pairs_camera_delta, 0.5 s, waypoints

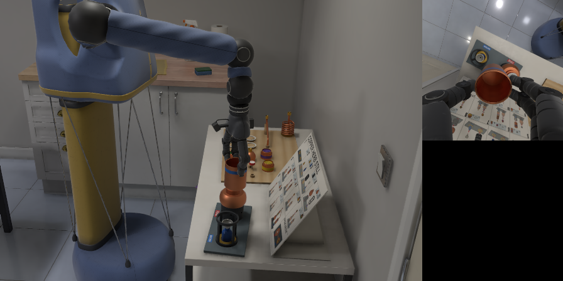R 82 74 1526, -2 90 44, -28 -43 86, 63, tips 0 -43 176, 15 43 178, -15 42 178. Base. Camera 994, 2 -90 -43

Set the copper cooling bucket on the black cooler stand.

position x=-25 y=+74 z=-39 rotation rx=-0.4 ry=+0.0 rz=+0.1 grip=-15 thumb thumb_x=+0 thumb_y=+22 thumb_z=-5 index index_x=+0 index_y=-17 index_z=-3 middle middle_x=+0 middle_y=-18 middle_z=-3 | base forward=+0 left=+0 turn_left=+0.0
